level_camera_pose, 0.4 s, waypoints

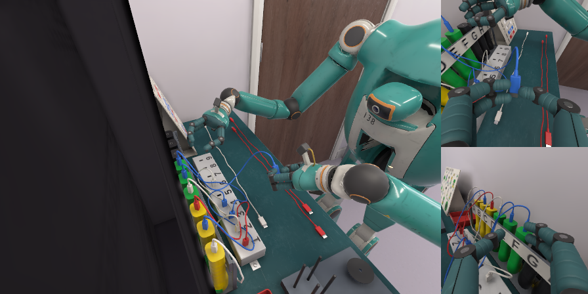R -79 421 515, -41 15 -90, -90 -24 37, 32, tips 0 -24 146, 12 23 147, -12 25 147. L 137 463 428, -51 56 66, 82 7 57, 9, tips 0 14 130, 12 -13 130, -12 -11 130. Base. Camera 633, -3 65 76, 100 4 0
R480605379459515410410476537032t500500500i500500500m500500500 L534616357449556566582507557009t500500500i500500500m500500500 B500500500

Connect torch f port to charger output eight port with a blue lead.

R491600381478539410417444496033t500499500i500501500m500499500 L528616362441542570578506562000t500491495i500509495m500508495 B499499500
